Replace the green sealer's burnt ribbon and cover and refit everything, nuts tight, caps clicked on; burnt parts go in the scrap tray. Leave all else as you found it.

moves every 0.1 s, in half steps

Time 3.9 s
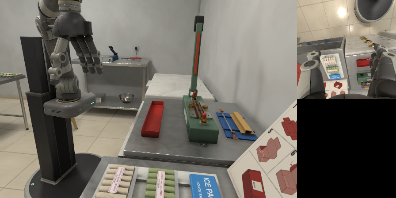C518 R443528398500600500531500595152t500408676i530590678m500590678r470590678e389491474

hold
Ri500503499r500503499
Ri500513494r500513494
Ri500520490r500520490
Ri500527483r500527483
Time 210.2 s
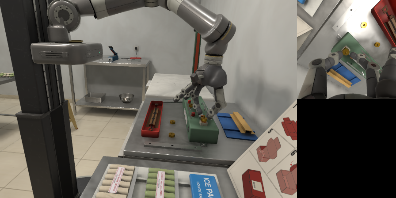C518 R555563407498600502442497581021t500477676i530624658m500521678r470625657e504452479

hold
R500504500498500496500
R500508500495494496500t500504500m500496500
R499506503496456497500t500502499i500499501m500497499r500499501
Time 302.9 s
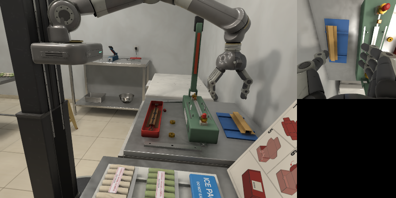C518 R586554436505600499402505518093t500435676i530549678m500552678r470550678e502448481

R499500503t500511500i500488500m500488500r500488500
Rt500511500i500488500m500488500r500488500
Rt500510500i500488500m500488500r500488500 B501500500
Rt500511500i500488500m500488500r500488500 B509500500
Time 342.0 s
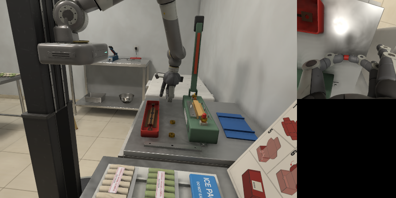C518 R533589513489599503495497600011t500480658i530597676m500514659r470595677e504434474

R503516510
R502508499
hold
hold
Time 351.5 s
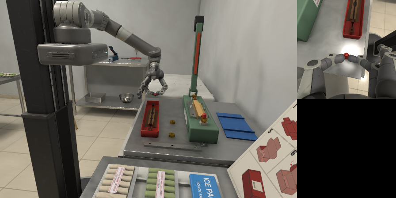C518 R514581514503581441400501497007t500483658i530599675m500513660r470595676e426477555

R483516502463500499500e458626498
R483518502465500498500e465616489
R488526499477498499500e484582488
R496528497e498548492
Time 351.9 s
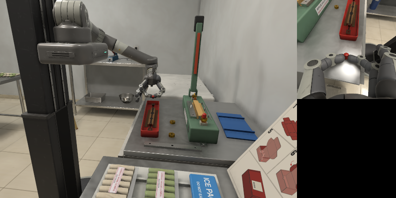C518 R510585514504564423400502496007t500483658i530595676m500513660r470595676e418500554

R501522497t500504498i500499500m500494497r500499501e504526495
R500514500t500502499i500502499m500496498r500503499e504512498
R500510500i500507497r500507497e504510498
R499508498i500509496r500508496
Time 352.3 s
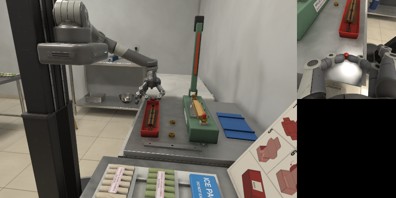C518 R510589514504564423400501496007t500483658i530599674m500513660r470599674e419504553

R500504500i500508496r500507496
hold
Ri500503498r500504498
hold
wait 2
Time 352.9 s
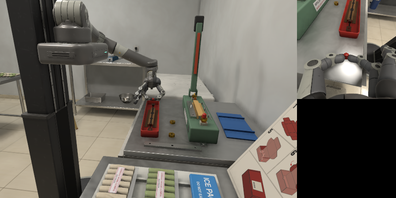C518 R510589514504564424400501496007t500483658i530606670m500513660r470607670e419504553

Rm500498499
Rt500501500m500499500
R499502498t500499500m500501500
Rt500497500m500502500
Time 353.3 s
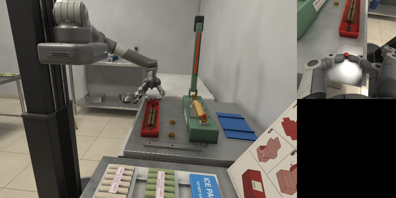C518 R510589514504564424400501496008t500483658i530606670m500514660r470607670e419504553

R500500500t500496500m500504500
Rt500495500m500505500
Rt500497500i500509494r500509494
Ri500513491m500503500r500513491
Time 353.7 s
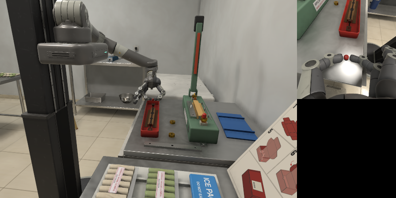C518 R510589514504564424400501496017t500478658i530608669m500518660r470609669e419504553

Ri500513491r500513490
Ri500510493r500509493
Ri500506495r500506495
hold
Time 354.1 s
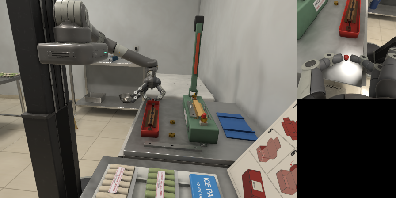C518 R510589514504564424400501496019t500478658i530622659m500520660r470624658e419504553

Ri500502498
Ri500505496r500501499
hold
R499498498i500502498
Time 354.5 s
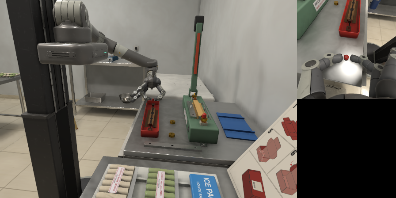C518 R510589514504564424400501496019t500478658i530624657m500520660r470624657e419504553

R499488498
R500476500
R501470502
R500468500504502500500t500496500m500504500
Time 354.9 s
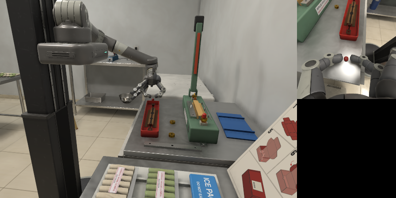C518 R510585514504565424400501496019t500478658i530624657m500520660r470625657e418502553

R500466496530502502500t500494500m500506500
R500462496558500503500t500495500m500505500
R499458494569500502500e504368507
R500460491569500502500e526374497
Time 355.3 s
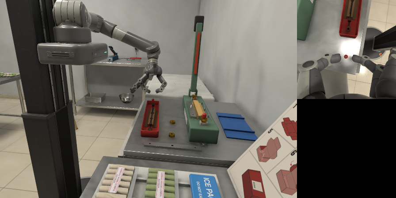C518 R510577514502588452400501497029t500473658i530624657m500525660r470625657e417480555

R501462493568500504500e552372488
R502462495568500504500e577366474
R502470495553500501500
R501486497525500500500
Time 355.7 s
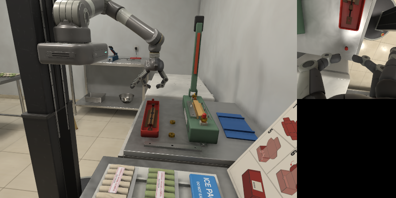C518 R510570513501600499400501498030t500472658i530624657m500526660r470625657e430454551

hold
hold
R502500499
hold
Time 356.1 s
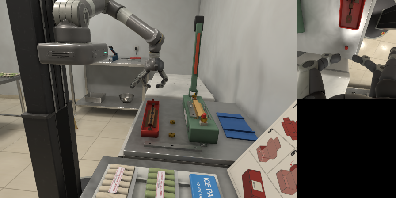C518 R510570514500600500400500498030t500472658i530624657m500526660r470625657e432453550

hold
hold
hold
hold
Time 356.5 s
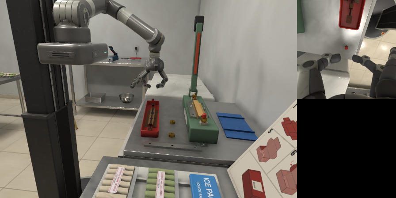C518 R510570514500600500400500498030t500472658i530624657m500526660r470625657e432453550

Rt500492508m500508507
Rt500475518m500527518
Rt500453519m500549518
Rt500448511m500553509
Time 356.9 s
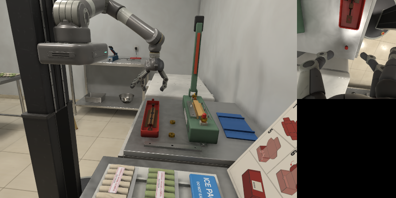C518 R510570514500600500400500498082t500449675i530624657m500554678r470625657e432453550

hold
Rt500477496m500517497
Rt500490497
hold
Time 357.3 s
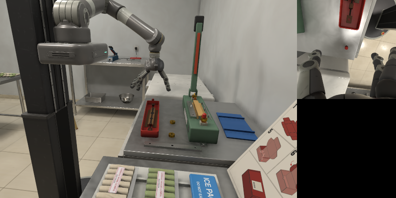C518 R510570514500600500400500498152t500409676i530624657m500590678r470625657e432453550

Rt500502500m500496500
R500502500503498501500t500511500m500488500
R500506500504496500500t500511500m500488500
R499506498504494500500t500510499m500490499
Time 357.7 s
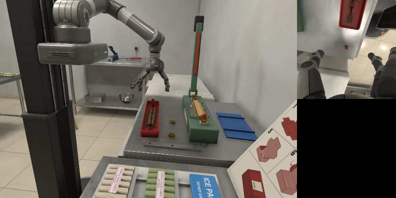C518 R511571514500600502400500495136t500419677i530624657m500578679r470625657e433452550

R497506499503494501500t500508499m500489499
R498506501503496501500t500507500m500489500
R500506500503496501500t500506500m500488500
R502506499505494502500t500507499m500487500
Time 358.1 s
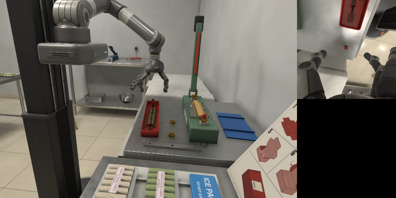C518 R510572514499600504400500491113t500427676i530624657m500564678r470625657e435452550

R500506500505494502500t500507499m500488500
R500506500503494501500t500508500m500488500
R500506500503494501500t500509500m500488500
R500506500503496501500t500509500m500488500
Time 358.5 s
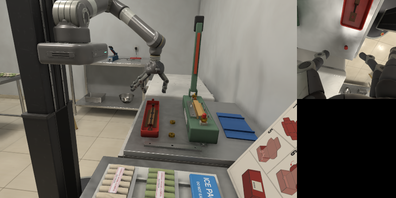C518 R510573514498600506401499487093t500435676i530624657m500550678r470625657e438451549

R500506500504496500500t500510500m500488500
R500504500504494500500t500510500m500488500
R500504500504494503500t500510500m500488500
R500506500504494503500t500509500m500488500
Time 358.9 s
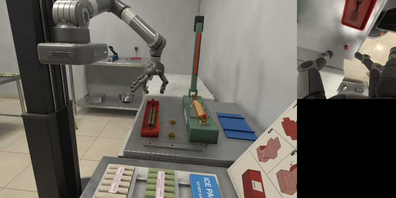C518 R510575514497599510402499483064t500447676i530624657m500534678r470625657e441450548

R500506500503494501500t500511500m500488500
R499506498504496500500t500512500m500495500
R500506500504496500500t500512500m500495500
R502506499503494501500t500512500
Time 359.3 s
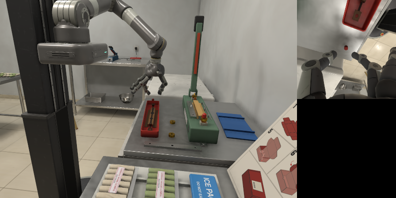C518 R510576514496599512402499479042t500460676i530624657m500525678r470625657e443450547

R500506500503494501500t500512500
R500510500t500513500
R500514500t500502499m500496499r500499501
Rt500503499i500495504m500492498r500495504
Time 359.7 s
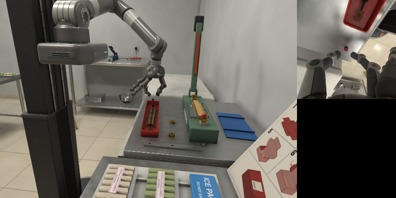C518 R510579515496599513403499477029t500470676i530624657m500522678r470624657e445451547

Ri500500499m500499500r500500499
R499500498t500505499i500499501m500497499r500499501
Rt500502500i500503497m500505501r500503497
Ri500501499m500501500r500501499
Rt500502501i500501499m500504501r500501499
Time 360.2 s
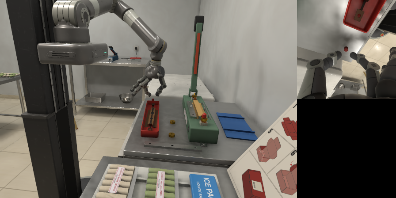C518 R510579514496599513403499477025t500473675i530624657m500521677r470624657e446452547

hold
hold
R500518500
R500536500
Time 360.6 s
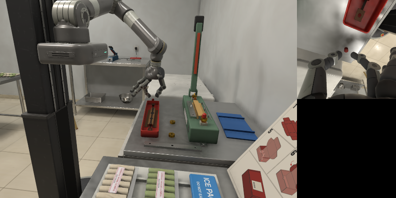C518 R510581514496599513403499477025t500474676i530624657m500523678r470624657e446453547

R500534500
R501520502t500504500m500496500
R500510500t500505500m500495500
R500504500t500505500
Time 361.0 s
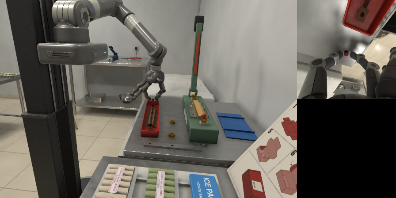C518 R511585515496599513403499477019t500478676i530624657m500520678r470624657e448457548

Rt500505500m500495500
Rt500505500m500495500
Rt500505500m500495500
Rt500501500m500499500
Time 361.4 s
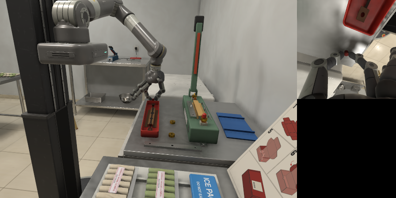C518 R511585515496599513403499477012t500481676i530624657m500516679r470624657e448457548

Rt500503499i500498502m500495498r500498502
R497498499t500506497i500494505m500491496r500494505
R497492499i500493506r500493506
R500482500501500502500t500507498i500492506m500491497r500492506
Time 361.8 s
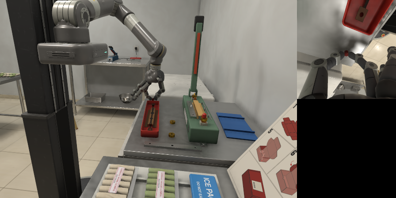C518 R510585515496599513403499477010t500482676i530620661m500515678r470620661e447456548

R500470500t500506498i500492506r500492506e494482497
R501440497i500492506r500492506
R500412500i500492505r500492505
R499400498i500492505r500492505
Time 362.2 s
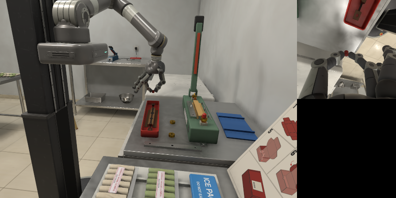C518 R510572515496599514403499477010t500482676i530610668m500515678r470610668e444446546

R506402490i500492505r500492505
R531424461i500492505r500492505
R559452428i500491504r500491504e564478468
R579478406
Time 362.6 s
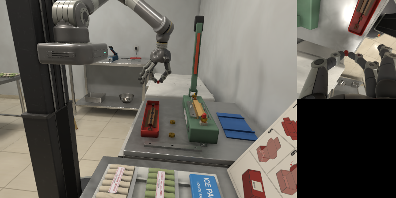C518 R519555504495599513403499477010t500482676i530598675m500515678r470598675e447435539

R587494399i500495502r500495502
R592500405
R600500417
R615500443
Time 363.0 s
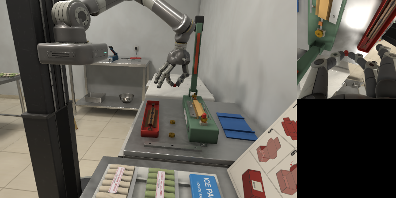C518 R541554484495599514403498477010t500482676i530595676m500515678r470595676e472438528

R623502468
R611516483e571556467
R587528489
R548526497
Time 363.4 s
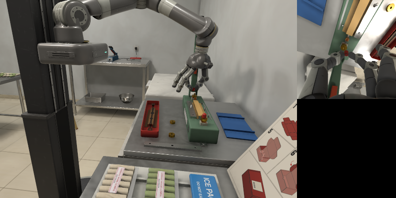C518 R561558480494599513403497477010t500482676i530595676m500515678r470595676e489449519

R514516501
R499510503
hold
R500504500
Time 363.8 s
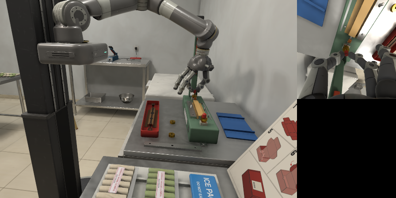C518 R563561480495599514403498477010t500482676i530595676m500515678r470595676e490451518

R500502500
hold
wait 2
R500500500
R498502501
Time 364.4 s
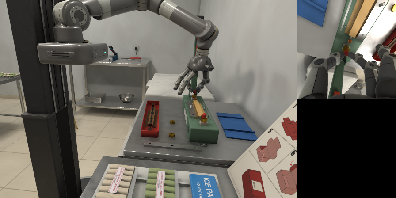C518 R563561480495599513403498477010t500482676i530595676m500515678r470595676e490451519

R499504503
R500504500
R500506500
R500506500
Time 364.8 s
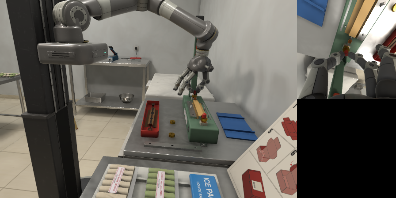C518 R563562481495599513403498477010t500482676i530595676m500515678r470595676e490452519

R500506500
R500506500
hold
hold
